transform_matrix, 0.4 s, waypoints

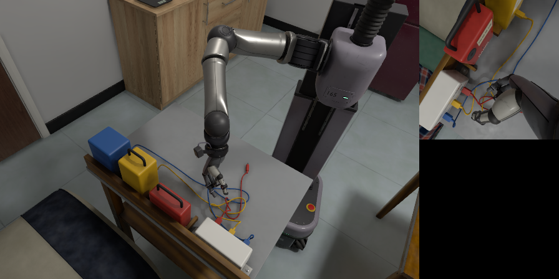R 559 -256 95, 55 65 -53, -18 -53 -83, 33, tips 13 7 105, 13 69 105, 5 37 63, -8 34 56. Base. Camera 992 -169 788, -65 -20 -73, -36 93 7
matrix: 0.819 -0.177 0.546 0.559 -0.547 -0.527 0.651 -0.256 0.173 -0.832 -0.528 0.095; gripper: 0.033; thumb: 0.013 0.007 0.105; index: 0.013 0.069 0.105; middle: 0.005 0.037 0.063; ring: -0.008 0.034 0.056
base: 0.000 0.000 0.000

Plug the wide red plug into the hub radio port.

matrix: 0.694 -0.207 0.690 0.570 -0.452 -0.870 0.195 -0.239 0.560 -0.447 -0.698 0.087; gripper: 0.011; thumb: 0.013 0.024 0.105; index: 0.013 0.056 0.106
